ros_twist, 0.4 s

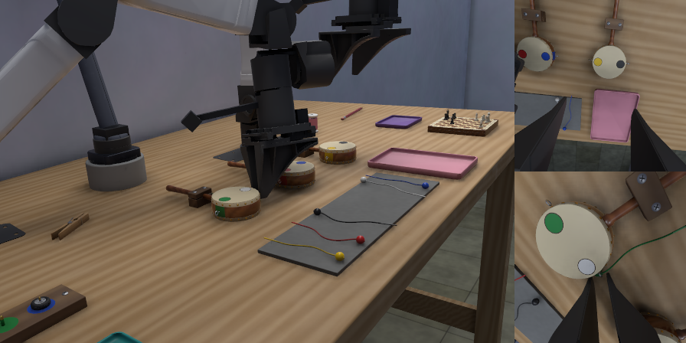R 281 70 19, 17 -9 -98, -94 30 -19, 16. L 274 308 169, -1 -2 -100, 1 100 -2, 75. Camera 742 -414 256, -66 69 -30, 73 68 -6

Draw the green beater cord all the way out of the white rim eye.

right_twist: {linear: {x: -0.001, y: -0.010, z: -0.013}, angular: {x: -0.03, y: 0.02, z: 0.00}}
right_gripper: {position: 0.007}
left_twist: {linear: {x: 0.000, y: 0.000, z: 0.000}, angular: {x: 0.00, y: 0.00, z: 0.00}}
left_gripper: {position: 0.075}
